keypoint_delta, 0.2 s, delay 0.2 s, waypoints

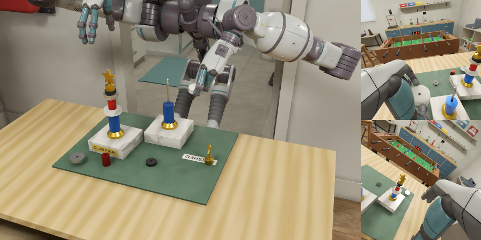R -275 390 1260, 0 100 0, -36 0 -93, 119, tips 21 -14 152, 30 130 154, 6 130 155. L 46 520 1072, -40 91 8, 19 0 98, 31, tips 24 -23 136, 24 -93 137, 9 -55 79. Camera 1558, -1 51 86, 100 1 0

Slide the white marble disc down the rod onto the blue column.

R500500500500500500500500500 L428450512507500500501500532t500494499i501505499m500501501
